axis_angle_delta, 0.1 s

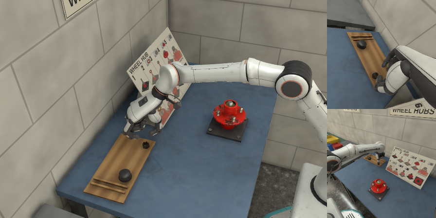R 787 134 63, -2 -1 -100, 77 64 -2, 21, tips 24 37 154, 24 96 157, 9 62 105, -14 57 94, -30 56 85. Base. Camera 263 965 1015, 36 -68 -64, -90 -44 -3

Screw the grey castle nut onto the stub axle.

position: 0.2 0.2 -1.1; rotation: 0.68 -0.64 0.36 1.1; gripper: 2.0; index: 0.0 0.0 0.0; middle: 0.0 0.0 0.0; ring: 0.0 0.0 0.0; little: 0.0 0.0 0.0
base: 0.0 0.0 0.0
